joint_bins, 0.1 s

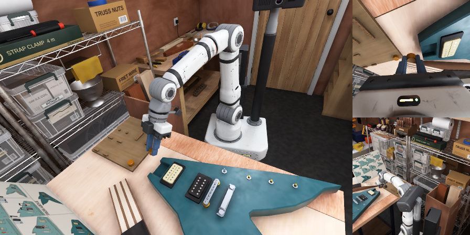R joints 28 1 104 0 49 0, 510 -237 85, 39 -21 -90, 47 88 0, 23. Torso joints 336. Base. Camera 877 42 561, -72 -32 -61, -31 94 -13

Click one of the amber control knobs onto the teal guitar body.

119 124 132 127 128 128 0 128 128 128 128
